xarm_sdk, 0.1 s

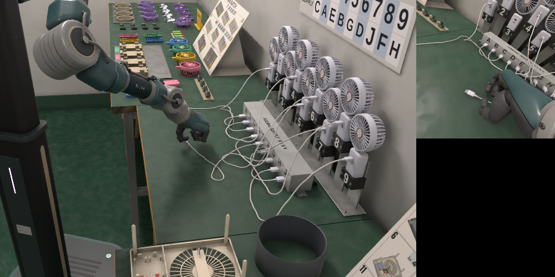R 125 -428 818, 18 15 -97, 65 -76 0, 6, tips 17 32 106, 18 62 107, 6 43 74, -10 40 66, -21 39 60. Base. Camera -937 -695 1470, 85 17 -51, 22 -97 4
arm.set_servo_cartesian([125.2, -428.4, 818.4, -180.0, -13.7, 40.3])
arm.set_gripper_position(51)
arm.move_thumb(17.2, 31.8, 106.3)
arm.move_index(18.0, 61.8, 107.4)
arm.move_middle(6.4, 43.4, 74.2)
arm.move_ring(-9.9, 39.8, 66.2)
arm.move_little(-21.1, 39.4, 59.7)
base.move(0.0, 0.0, 0.0)

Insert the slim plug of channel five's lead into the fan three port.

arm.set_servo_cartesian([127.8, -423.7, 817.0, -179.9, -13.8, 40.3])
arm.set_gripper_position(55)
arm.move_thumb(17.4, 31.3, 106.1)
arm.move_index(18.0, 61.2, 107.3)
arm.move_middle(6.1, 44.1, 73.9)
arm.move_ring(-9.9, 40.0, 66.5)
arm.move_little(-20.6, 39.4, 59.2)
base.move(0.1, -0.1, 0.0)
